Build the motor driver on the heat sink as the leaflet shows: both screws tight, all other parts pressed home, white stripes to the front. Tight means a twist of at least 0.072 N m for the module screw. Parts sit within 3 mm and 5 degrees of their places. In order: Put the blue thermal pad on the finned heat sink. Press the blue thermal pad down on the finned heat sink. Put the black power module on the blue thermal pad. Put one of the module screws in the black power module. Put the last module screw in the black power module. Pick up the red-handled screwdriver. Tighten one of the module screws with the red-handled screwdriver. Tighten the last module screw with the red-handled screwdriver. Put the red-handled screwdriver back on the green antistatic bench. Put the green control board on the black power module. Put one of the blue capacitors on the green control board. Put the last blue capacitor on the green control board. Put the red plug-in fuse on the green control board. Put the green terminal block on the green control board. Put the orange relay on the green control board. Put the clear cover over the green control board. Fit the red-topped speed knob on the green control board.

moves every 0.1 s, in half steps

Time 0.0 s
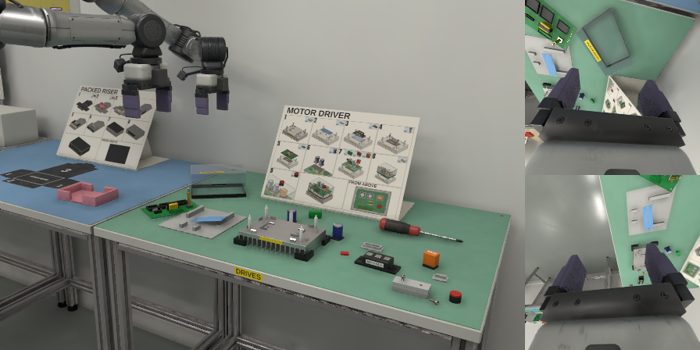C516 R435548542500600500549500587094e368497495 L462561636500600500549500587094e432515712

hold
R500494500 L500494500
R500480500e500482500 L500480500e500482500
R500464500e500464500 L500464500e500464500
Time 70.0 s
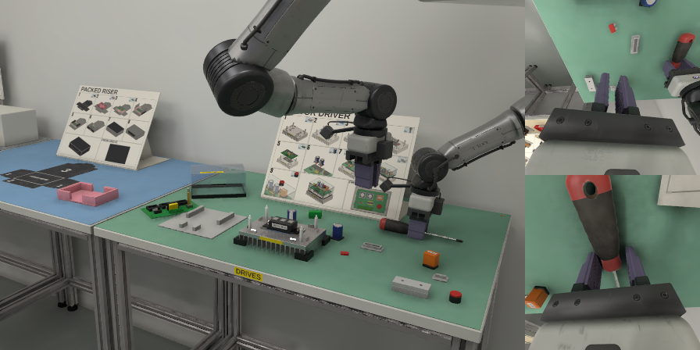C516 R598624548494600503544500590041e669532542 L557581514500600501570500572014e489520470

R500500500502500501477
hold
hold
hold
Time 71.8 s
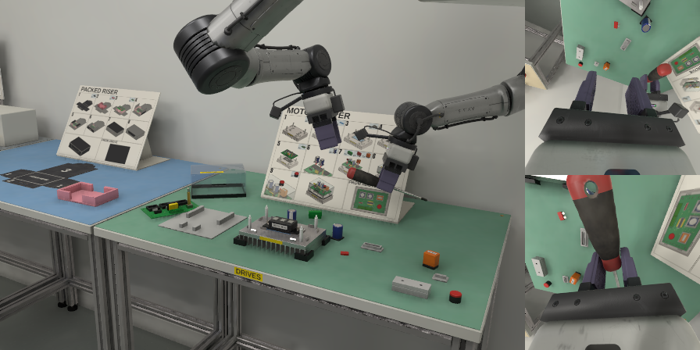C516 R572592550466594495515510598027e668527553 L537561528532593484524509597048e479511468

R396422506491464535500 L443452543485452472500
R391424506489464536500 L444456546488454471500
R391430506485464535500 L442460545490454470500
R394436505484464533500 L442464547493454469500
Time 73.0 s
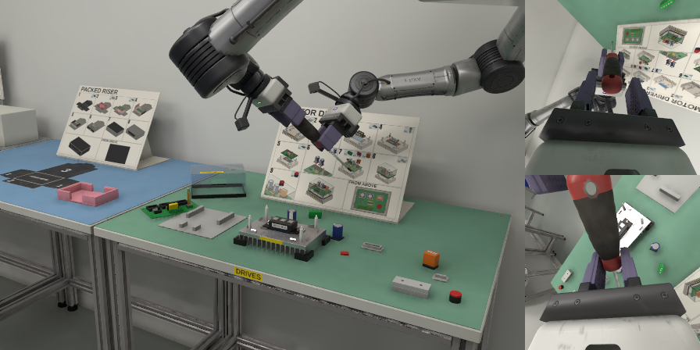C516 R535568552441569459464523591027e642520565 L520552550574566514463523590048e478512463

L504506499
L504502501
R500500500
hold
hold
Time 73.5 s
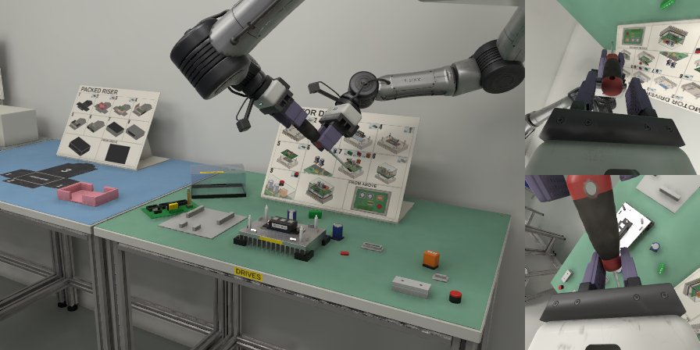C516 R534568552441569459464523591027e642520565 L521553550574566514463522590048e478512463

L512508502499502502500
L526514504
L530518505499502502500
L524520503
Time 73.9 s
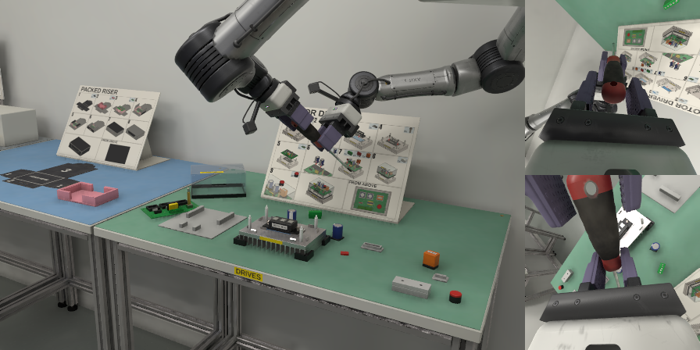C516 R535568552441569459464523591027e642520565 L525555551573567513464522590048e480514464

L514516502
L508508502
L504504501
hold
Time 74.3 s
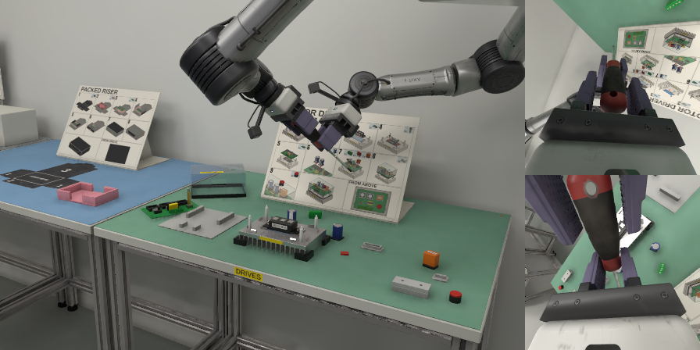C516 R534568552441569459464523591027e642520565 L528558551573567513464522590048e482515465

hold
hold
L500500500500500500472
hold
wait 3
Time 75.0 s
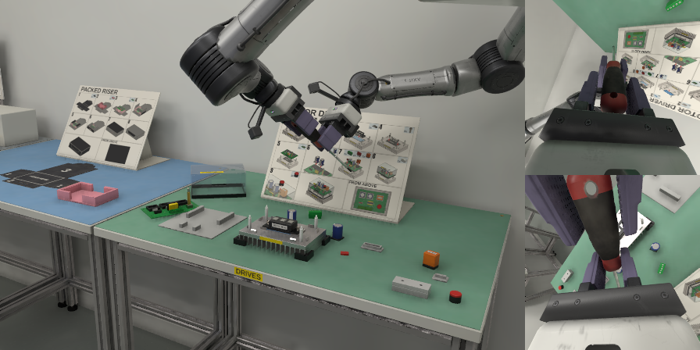C516 R534568552441569459464523591027e642520565 L528558551573567513464522590039e482515465

hold
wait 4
R499500502500500500515
hold
hold
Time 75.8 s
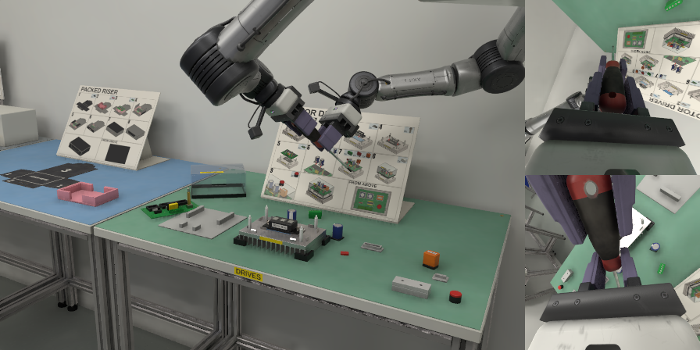C516 R535568552441569459464523590027e642520565 L528558551573567513463522590033e482515465

hold
hold
hold
hold
hold
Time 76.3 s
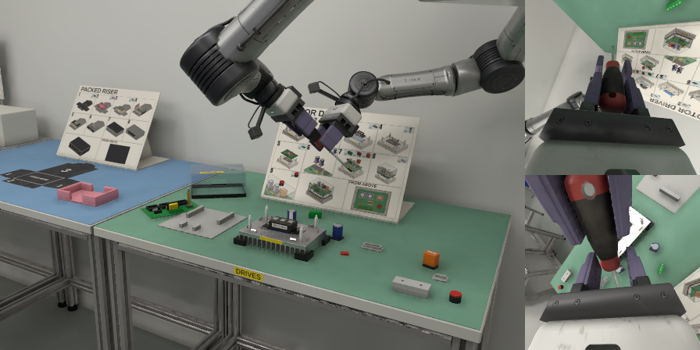C516 R534568552441569459464523590042e642520565 L528558551573567513464522590033e482515465

R514484509
R532468518
R554470529
R566478531
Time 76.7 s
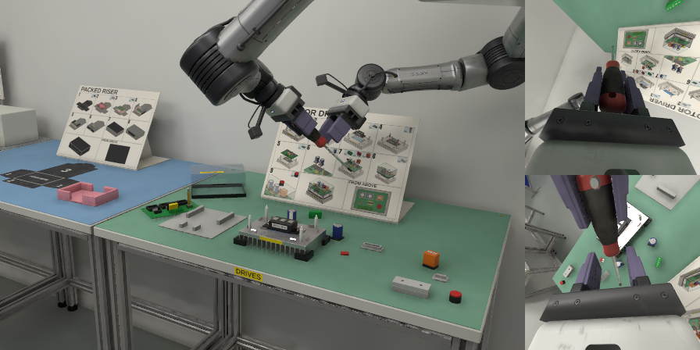C516 R541563556441569459464523591042e649518568 L528558551573567513464522590033e482515465

R561490525 L500500500
R549498519
R530500511
R515500505
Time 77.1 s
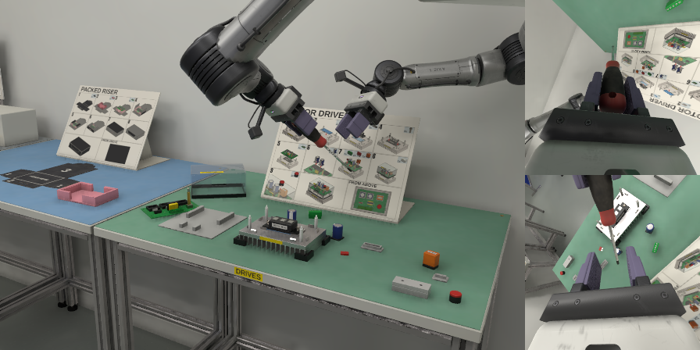C516 R552562560441569459464523591042e659515569 L528558551573567513464522590033e482515465

R506502502
R504502501
hold
hold
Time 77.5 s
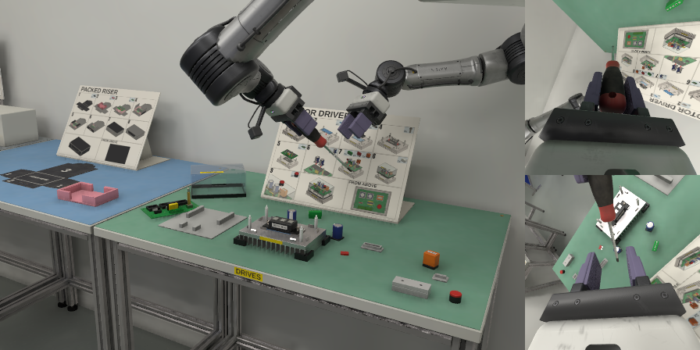C516 R553562560441569459464523590042e660515569 L528558551573567513464522590033e482515465

hold
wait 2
L494500500497484503500
L488502498493468508500
L482502497490454514500
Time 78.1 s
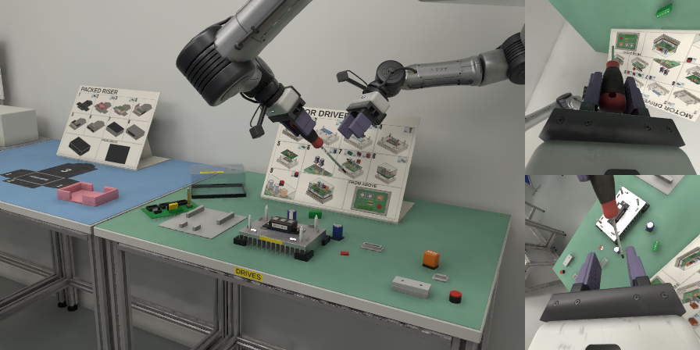C516 R553562560441569459464523590042e660515569 L526558551567571522448523582033e481515462

L480504498488442517500
L478504497488436517500
L476504495488436517500
L475504494487436515500
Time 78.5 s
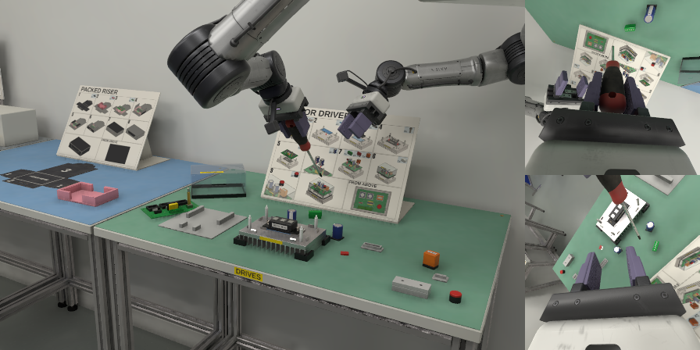C516 R553562560441569459464523590042e660515569 L521559550541582541414520547033e479514454

L475504494484436512500
L475504492480436511500
L475504492481436509500
L476504490479436506500
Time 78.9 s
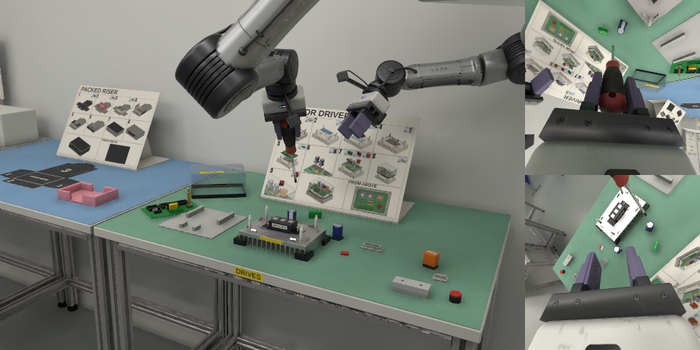C516 R553562560441569459464523590042e660515569 L515560548514590542401516498033e482518451

L478506489478436504500
L478506489479434502500
L479508487477434499500
L479508487478436495500
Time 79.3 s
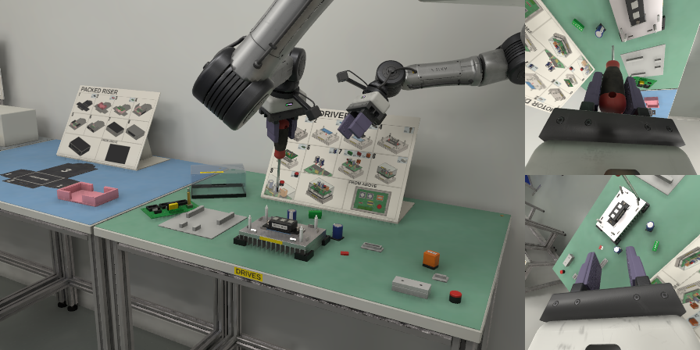C516 R553562560441569459464523590042e660515569 L510562546496596528415511449033e488523454

L481508488481436494500
L483510486480436490500
L483512486481438488500
L483512488483438488500
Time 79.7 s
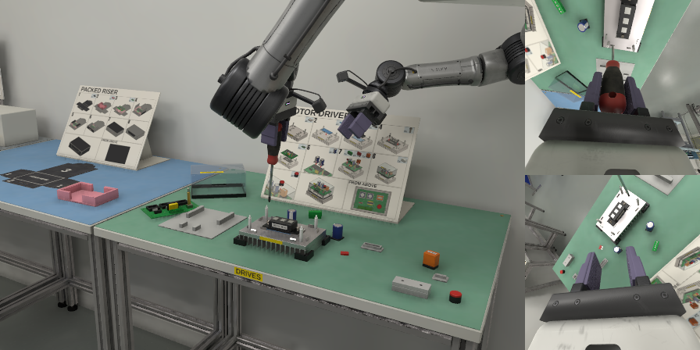C516 R553562560441569459464523590042e660515569 L506564543494599511449507414033e495527457

L485510489485440489500e521512513
L488512490486450490500e516510509
L490514493490462491500e515508507
L497514497495478494500
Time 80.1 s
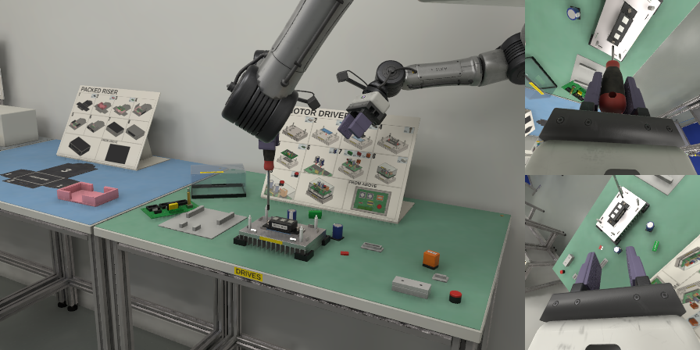C516 R553562560441569459464523590042e660515569 L504567541499600501482501402033e499529459

L499514497498492499500
hold
L500504500
hold
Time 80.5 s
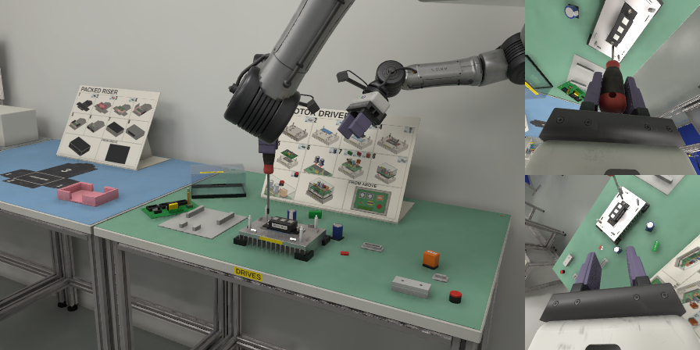C516 R553562560441569459464523590042e660515569 L504569541499600501484501401033e500530459

hold
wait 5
L499502502
L501504504499500497500
L501512504
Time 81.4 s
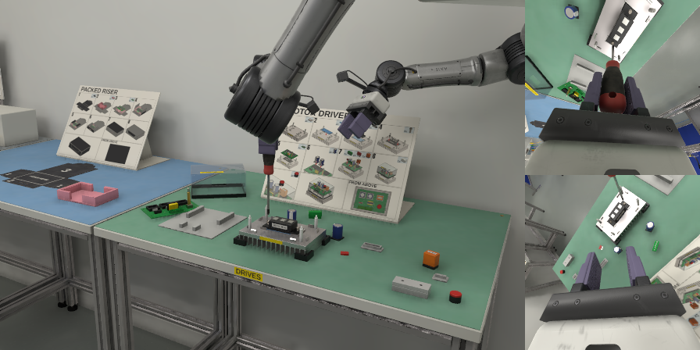C516 R553562560441569459464523590042e660515569 L504569541500600500484500401033e500530460

L499518502500500500500
L501520498
L500516500
L500512500
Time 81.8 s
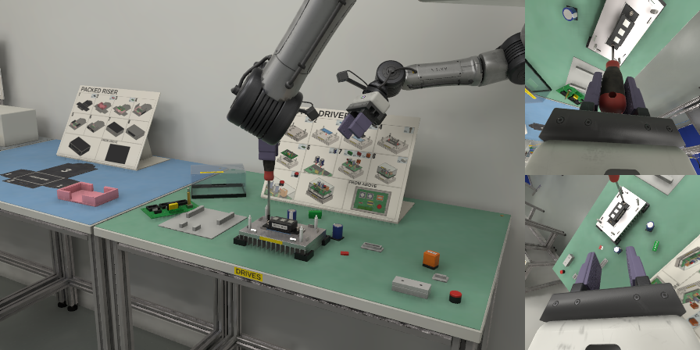C516 R553562560441569459464523590042e660515569 L504573541500600500484500401033e501530460

L500510500500508500500
L502508501500548500500
L502508501502590501500
L502508501503610499500
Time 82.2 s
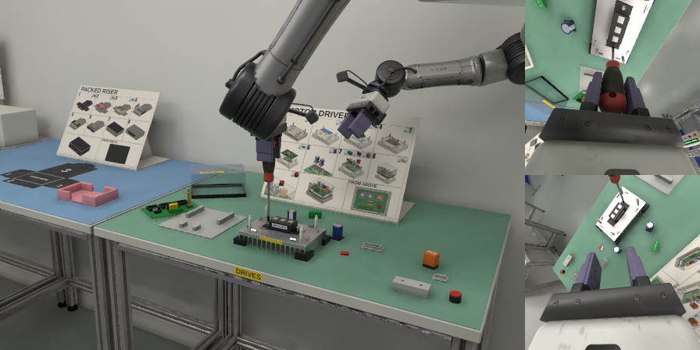C516 R553562560441569459464523590042e660515569 L504574542500600500451500413033e497528460

L502508501501614498500
L504508501500612500500
L504508499502614501500
L503508497502614501500
